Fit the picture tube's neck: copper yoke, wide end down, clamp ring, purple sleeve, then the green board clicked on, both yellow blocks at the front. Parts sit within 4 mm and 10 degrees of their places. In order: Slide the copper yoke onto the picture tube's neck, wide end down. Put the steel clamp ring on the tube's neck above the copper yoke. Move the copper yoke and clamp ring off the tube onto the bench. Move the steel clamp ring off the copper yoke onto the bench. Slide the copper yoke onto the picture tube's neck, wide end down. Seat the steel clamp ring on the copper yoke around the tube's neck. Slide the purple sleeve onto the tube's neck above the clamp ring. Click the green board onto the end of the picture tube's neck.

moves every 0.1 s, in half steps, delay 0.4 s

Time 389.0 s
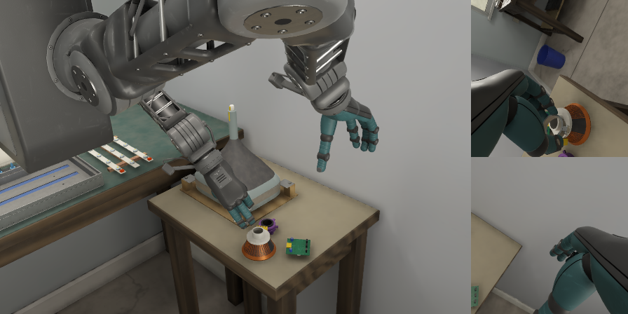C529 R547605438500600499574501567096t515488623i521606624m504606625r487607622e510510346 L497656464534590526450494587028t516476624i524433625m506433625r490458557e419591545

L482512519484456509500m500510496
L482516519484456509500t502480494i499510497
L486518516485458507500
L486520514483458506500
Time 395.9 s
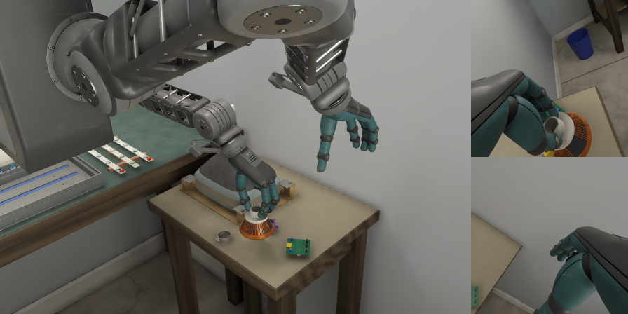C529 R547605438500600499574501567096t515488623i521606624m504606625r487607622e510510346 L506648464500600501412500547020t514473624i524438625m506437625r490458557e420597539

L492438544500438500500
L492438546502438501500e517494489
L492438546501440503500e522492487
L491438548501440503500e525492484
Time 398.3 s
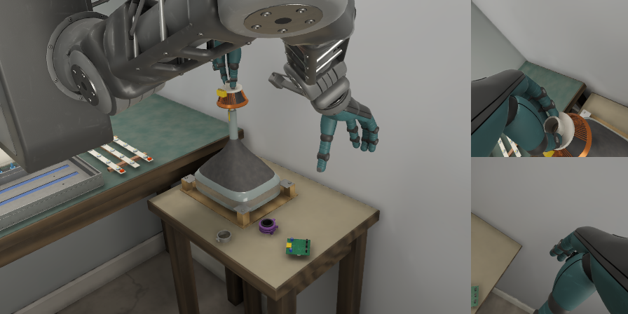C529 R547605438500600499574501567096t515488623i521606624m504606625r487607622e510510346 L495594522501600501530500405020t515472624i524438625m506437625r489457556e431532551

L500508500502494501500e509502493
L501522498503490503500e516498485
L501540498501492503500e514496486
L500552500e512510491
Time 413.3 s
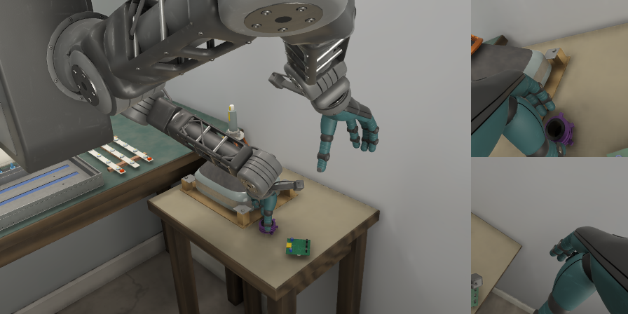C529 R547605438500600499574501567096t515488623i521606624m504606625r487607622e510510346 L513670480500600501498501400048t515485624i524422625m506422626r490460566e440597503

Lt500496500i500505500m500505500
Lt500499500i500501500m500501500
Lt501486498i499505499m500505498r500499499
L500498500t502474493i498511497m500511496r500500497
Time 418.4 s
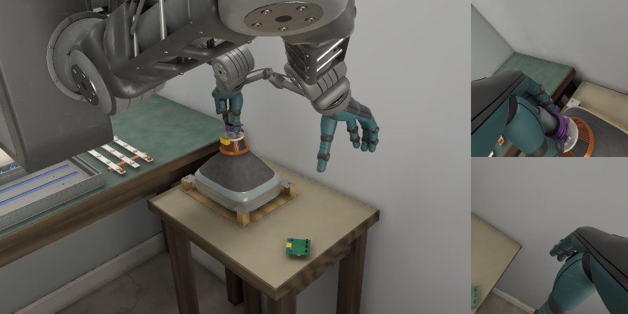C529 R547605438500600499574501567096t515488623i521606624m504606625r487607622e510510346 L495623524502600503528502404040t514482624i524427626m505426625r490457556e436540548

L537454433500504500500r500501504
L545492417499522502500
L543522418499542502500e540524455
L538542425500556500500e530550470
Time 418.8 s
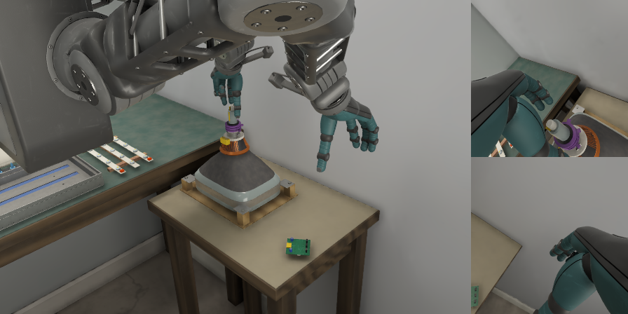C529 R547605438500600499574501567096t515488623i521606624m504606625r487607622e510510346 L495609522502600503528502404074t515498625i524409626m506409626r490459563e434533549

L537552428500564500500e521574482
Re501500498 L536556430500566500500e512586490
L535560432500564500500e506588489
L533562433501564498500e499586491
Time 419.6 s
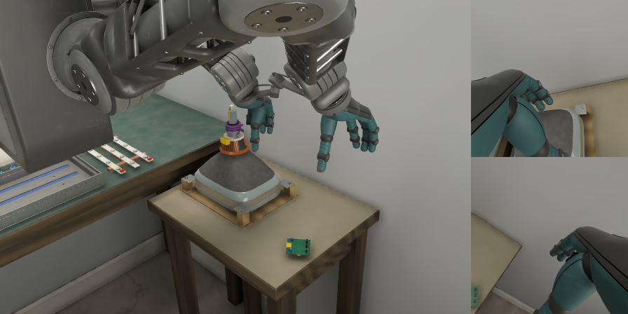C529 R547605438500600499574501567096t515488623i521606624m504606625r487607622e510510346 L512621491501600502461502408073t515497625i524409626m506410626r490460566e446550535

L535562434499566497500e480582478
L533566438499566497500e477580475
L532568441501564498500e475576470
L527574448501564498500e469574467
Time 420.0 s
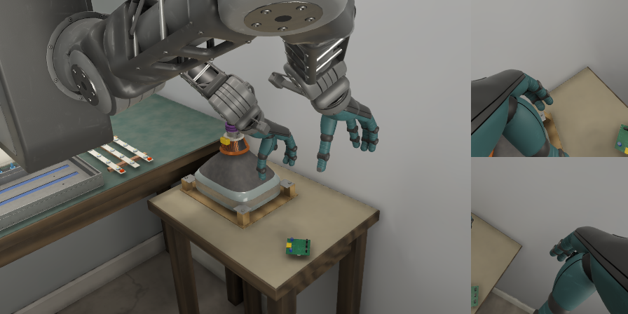C529 R547605438500600499574501567096t515488623i521606624m504606625r487607622e510510346 L520634477501600502423502436073t515497625i524409626m506410626r490460566e445568532

L522582457499564497500e469568467
L517586472499558497500e469560467
L511584483499546497500e476548468
L505568491499526497500e484532475
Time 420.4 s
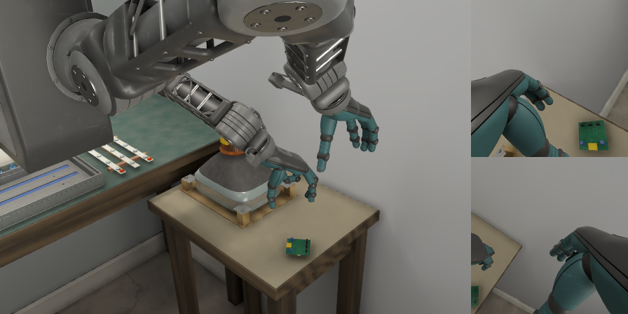C529 R547605438500600499574501567096t515488623i521606624m504606625r487607622e510510346 L527648463502600501402502478073t515497625i524409626m506410626r490460566e441584525

L501548498499510497500
L499524502
L499510502500500500500
hold
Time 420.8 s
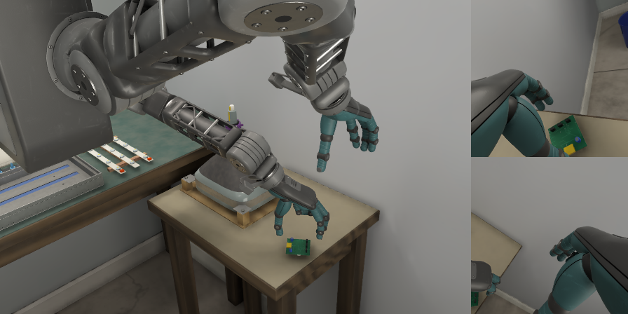C529 R547605438500600499574501567096t515488623i521606624m504606625r487607622e510510346 L530665458503600500401503516073t515497625i524409626m506410626r490460566e435596518

hold
L499508502t500496500i500504500m500505500
L501518503e492512486
L501520503t500496500i500504500m500505500e489518483
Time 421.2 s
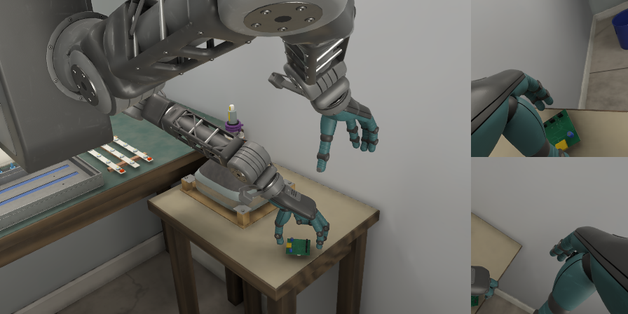C529 R547605438500600499574501567096t515488623i521606624m504606625r487607622e510510346 L530670458504600500402504518073t515497625i524409626m506410626r490460566e434599516

L500518500t500496500i500504500m500505500e490516486
L499510502t500496500i500504500m500505500
Lt500496500i500504500m500505500
Lt500496500i500505500m500506500
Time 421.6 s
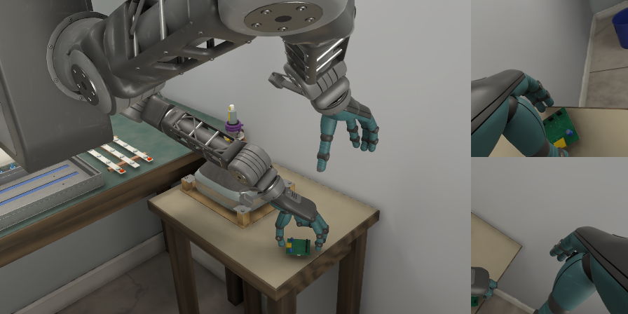C529 R547605438500600499574501567096t515488623i521606624m504606625r487607622e510510346 L531672458504600500402504518066t515494625i524412626m506414626r490460566e434600514

Lt500496500i500505500m500506500
Lt500496500i500505500m500506500
Lt500501500i500505500m500500499
Li500505500
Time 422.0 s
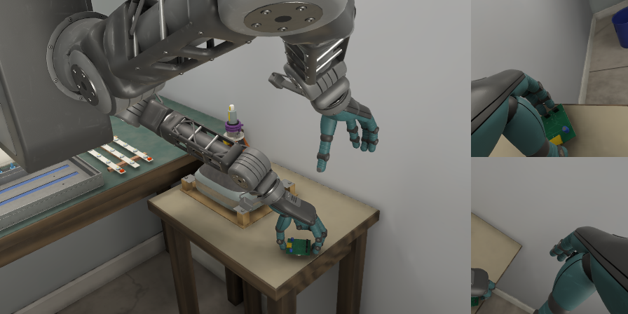C529 R547605438500600499574501567096t515488623i521606624m504606625r487607622e510510346 L530674458504600500402504518056t515490625i524417626m506420626r490460566e432602513

Lt500499500i500501500m500502499
Lt500495500m500504500r500500499
Lr500500498
L500498500m500502500r500500497
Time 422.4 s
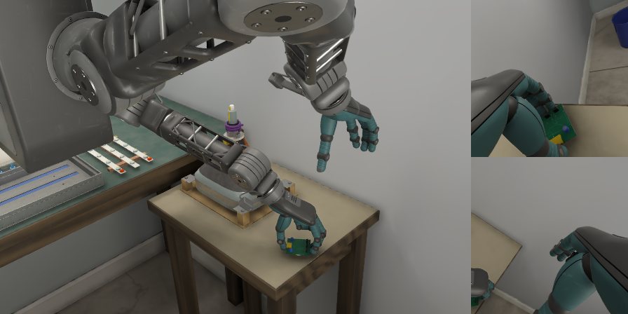C529 R547605438500600499574501567096t515488623i521606624m504606625r487607622e510510346 L530674458504600500402504518052t515490625i524423626m506423626r490460566e432602513

L500486500t500497500
L499468502502498501500
L497442508502492501500
L495420513500486500500
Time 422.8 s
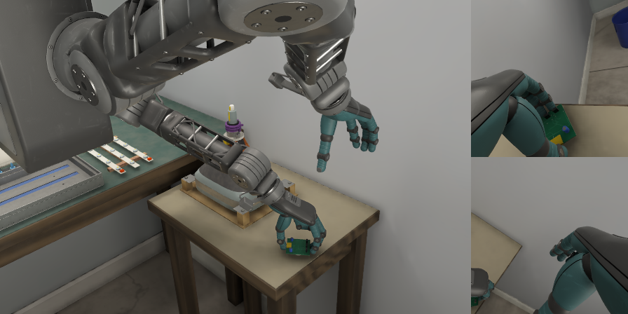C529 R547605438500600499574501567096t515488623i521606624m504606625r487607622e510510346 L530674458504600500402504518051t515489625i524423626m506424626r490460564e432602513

L487406523500478500500
L482400538500472500500e498474552
L473404550500470500500e500462564
L469412561499470502500e490468562
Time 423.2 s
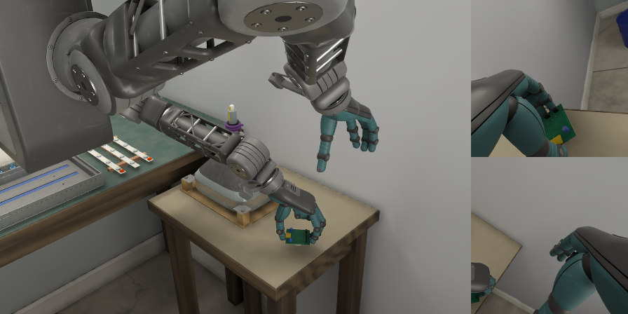C529 R547605438500600499574501567096t515488623i521606624m504606625r487607622e510510346 L530665459504600501401503514051t515489625i524423626m506424626r490460563e432601515

L465418568499470502500e480480554
L461422571500470500500e475484551
L462424574502470501500
L464422574502470501500
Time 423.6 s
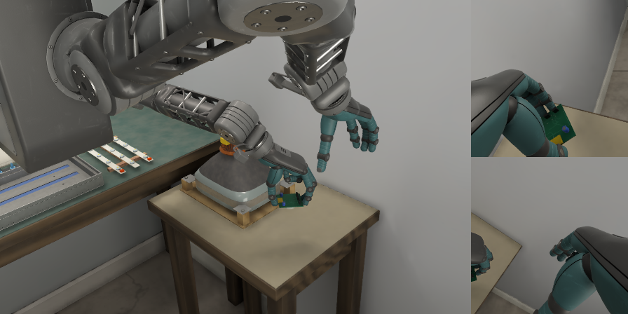C529 R547605438500600499574501567096t515488623i521606624m504606625r487607622e510510346 L525644468504600501400504494051t515489625i524423626m506424626r490460563e431596526

L462422574499470502500
L462424574499470502500
L462426575502470501500e479476539
L461430577502470501500e479472539
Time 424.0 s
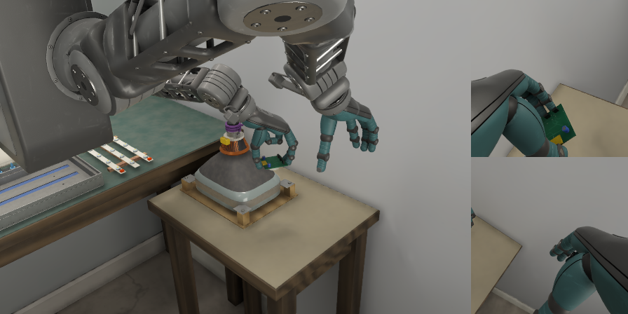C529 R547605438500600499574501567096t515488623i521606624m504606625r487607622e510510346 L517627483504600502404504473051t515489625i524423626m506424626r490460563e426592537

L456442584500470500500
L454458590499472502500
L455482588501474503500
L459500579502476501500
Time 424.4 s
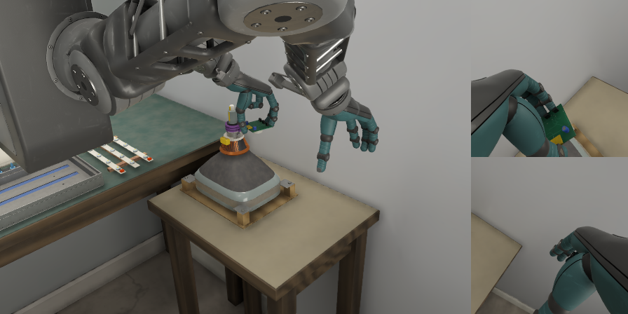C529 R547605438500600499574501567096t515488623i521606624m504606625r487607622e510510346 L509611498504600503412505452051t515489625i524423626m506424626r490460563e421589545

L470508559500484500500
L479510539
L491506520
hold
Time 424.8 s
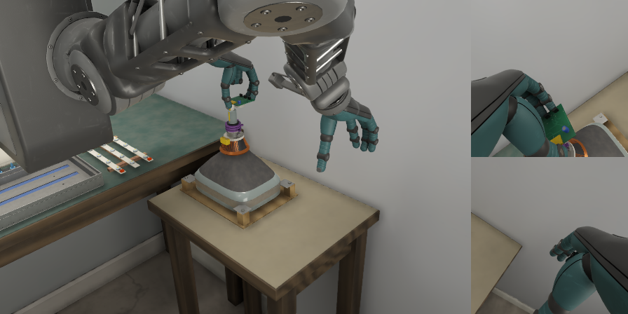C529 R547605438500600499574501567096t515488623i521606624m504606625r487607622e510510346 L499604517503600503424504436051t515489625i524423626m506424626r490460563e413586553

hold
L501500498502500501500
hold
hold
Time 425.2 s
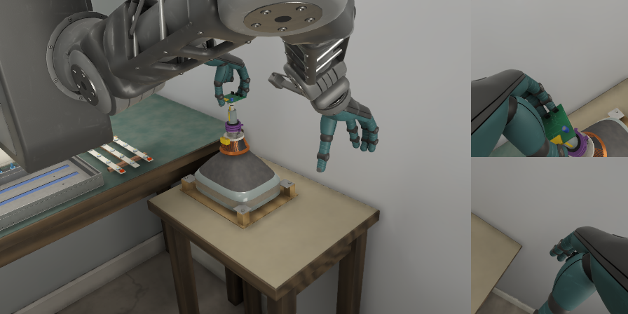C529 R547605438500600499574501567096t515488623i521606624m504606625r487607622e510510346 L495605524503600503427504432051t515489625i524423626m506424626r490460563e405587557

L500506500502502501500e498494506
L497510501506506500500
L497512501
L498514499
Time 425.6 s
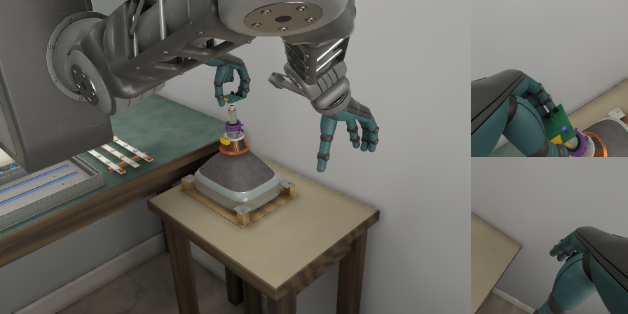C529 R547605438500600499574501567096t515488623i521606624m504606625r487607622e510510346 L495605524503600504427505432051t515489625i524423626m506424626r490460563e405586556

L501516498
L500514500
L500508500
hold
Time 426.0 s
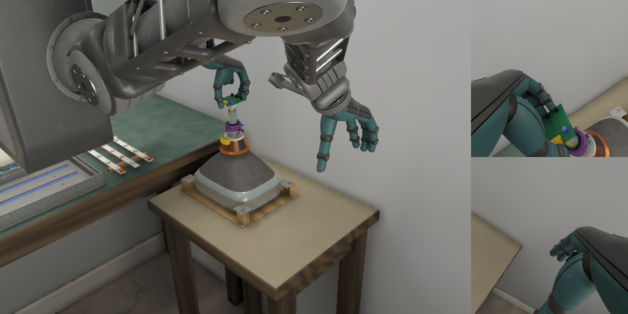C529 R547605438500600499574501567096t515488623i521606624m504606625r487607622e510510346 L495607524503600507425506434051t515489625i524423626m506424626r490460563e404586557

hold
Lt500498500m500501500
L500496500t501500500m500501500
L500488500t500502500i500498500m500498500
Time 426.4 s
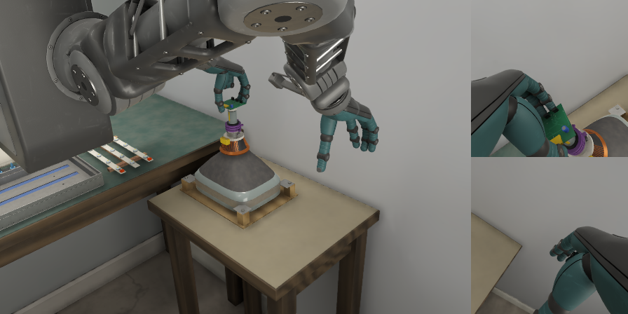C529 R547605438500600499574501567096t515488623i521606624m504606625r487607622e510510346 L495609524503600507425506434051t515489625i524423626m506424626r490460563e403587557

L503480503497500501500t500505500i500495500m500496500
L515480516495500502500t499506500i500491500m500490500r500500501
L531486533493500502500t500503500i500493500m500492500r500500502
L534498536493500502500t500498500
L528510529495500502500r500500502
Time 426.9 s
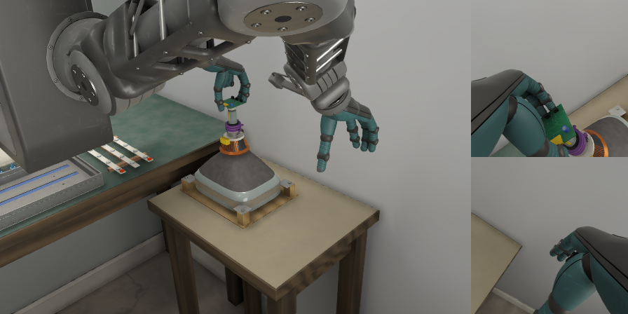C529 R547605438500600499574501567096t515488623i521606624m504606625r487607622e510510346 L495608524502600506425506434054t516491625i524422626m506422626r490460563e404586557

L515520516
L505524504
L498534499500500500500m500501500
L496540499t500493500
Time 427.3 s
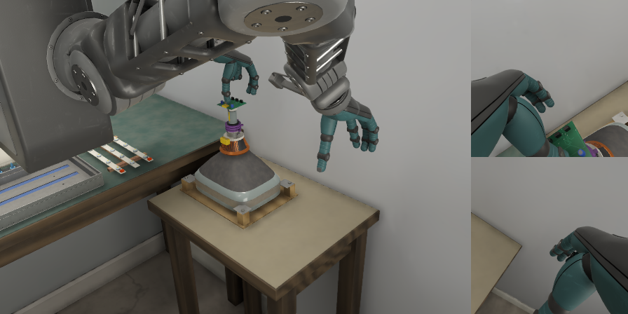C529 R547605438500600499574501567096t515488623i521606624m504606625r487607622e510510346 L501606530501600502425502434065t515494625i524414626m506414626r490460565e406585557

L494540498t501491500
Lt501488501
Lt501487501
Lt501486501
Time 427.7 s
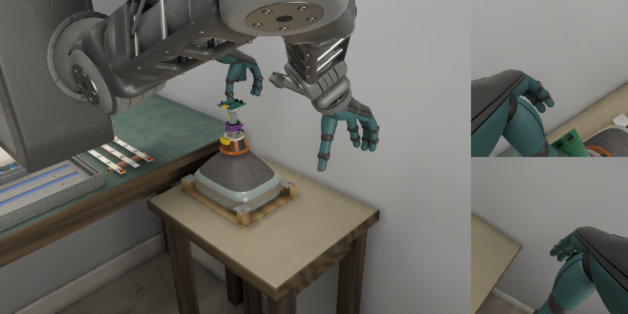C529 R547605438500600499574500567096t515488623i521606624m504606625r487607622e510510346 L503607532500600499425500434070t514499624i524414626m506414626r490460566e406585557

L491534497t502493501i500492499m500491499
L491520497t502500502i500486499m500486499
L491500497t502501502i500488500e493494506
L489472494t501503501e501484509
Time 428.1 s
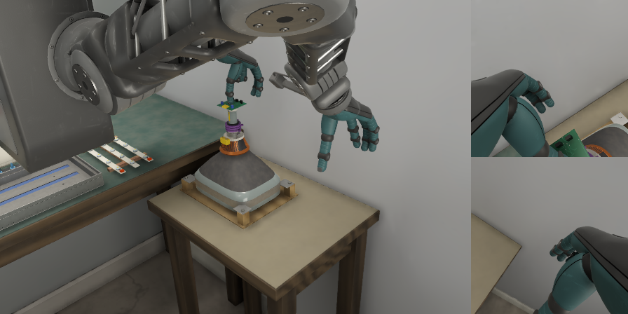C529 R547605438500600499574500567096t515488623i521606624m504606625r487607622e510510346 L503608531499600498425497434070t514499624i524414626m506415626r490460566e406585557

L488440491t501505500m500498500e510476508
L482418485t500505499e514472507
L473418475t499504499
L465432468t499503499e512470509
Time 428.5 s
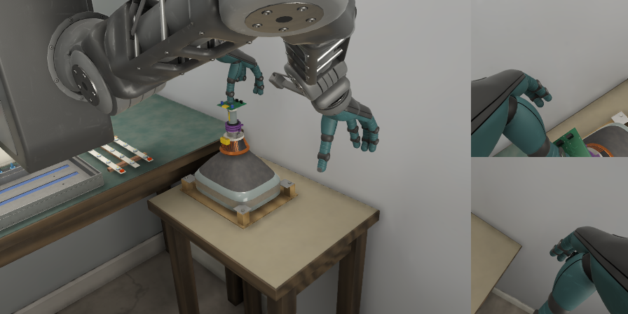C529 R547605438500600499574501567096t515488623i521606624m504606625r487607622e510510346 L502607531498600498425498434081t515498626i524401625m506402625r490460566e406585557

L463448467e507458515
L470464476e501452520
L478476484e500458517
L488488491e498474510
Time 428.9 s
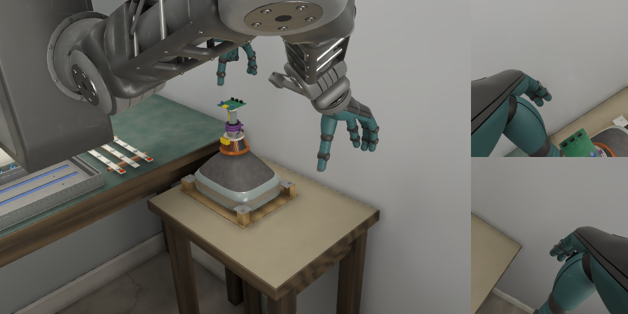C529 R547605438500600499574501567096t515488623i521606624m504606625r487607622e510510346 L497591527501600501425501434090t516505625i524400626m506400625r490460566e409580559

hold
hold
hold
hold
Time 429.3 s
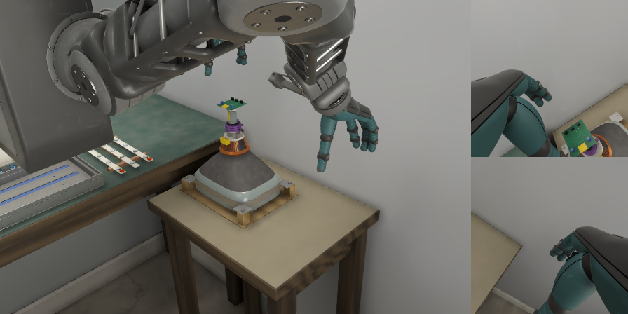C529 R547605438500600499574501567096t515488623i521606624m504606625r487607622e510510346 L492584522501600501425501434091t515506624i524400626m506400625r490460566e409571562

hold
hold
hold
hold
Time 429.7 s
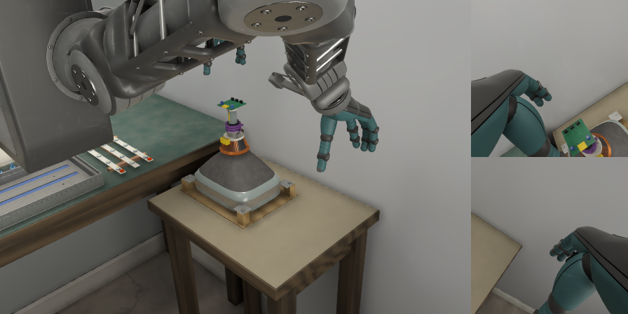C529 R547605438500600499574501567096t515488623i521606624m504606625r487607622e510510346 L492584522501600501425501434091t515506624i524400626m506400625r490460566e409569563

hold
hold
hold
hold
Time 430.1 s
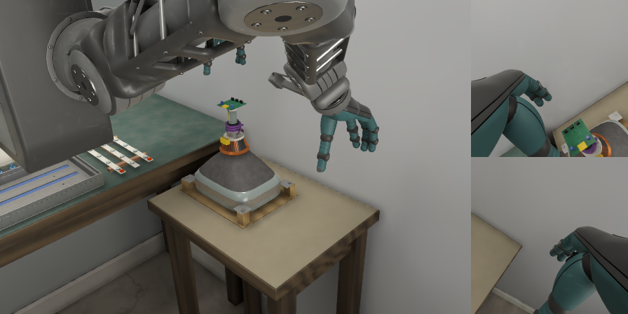C529 R547605438500600499574501567096t515488623i521606624m504606625r487607622e510510346 L492584522501600501425501434091t515506624i524400626m506400625r490460566e409570563

done
